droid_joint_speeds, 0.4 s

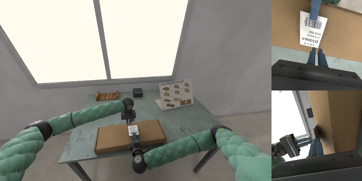R joints 49 39 -105 125 -38 -92 11, 586 -63 956, 98 2 -21, -21 0 -98, 0. L joints 62 26 -81 104 65 -92 77, 683 -31 980, 0 0 -100, -3 100 0, 10. Torso joints 870. Base. Camera 153 -15 1648, 83 -11 -55, -14 -99 0

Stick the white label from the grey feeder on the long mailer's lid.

[-0.03, -0.02, -0.04, -0.05, -0.05, 0.00, 0.05, 1.00, -0.09, -0.11, -0.06, -0.13, -0.11, 0.08, 0.00, 0.91, 0.004, 0.000, 0.000, 0.000]
